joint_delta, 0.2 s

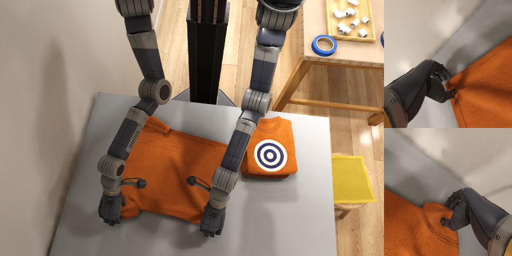R joints -16 40 40 53 -16 -50 -14, 653 -233 807, 0 0 -100, 100 -8 0, 35, tips 15 22 124, 21 71 125, 4 72 125, -12 73 122, -28 75 109. L joints -2 37 -18 52 6 -51 8, 645 86 808, 0 0 -100, -98 18 0, 35, tips 15 -22 124, 21 -72 126, 4 -72 126, -12 -73 122, -28 -75 109. Torso joints 639. Base. Camera 739 56 1890, -38 -6 -92, -13 99 -1

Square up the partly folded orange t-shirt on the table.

R503497500493508511492500t500500500i500499500m500500500r500500500l500500500 L500500500489500510499499t501500500i500500500m500500500r500500500l500500500 B500500500
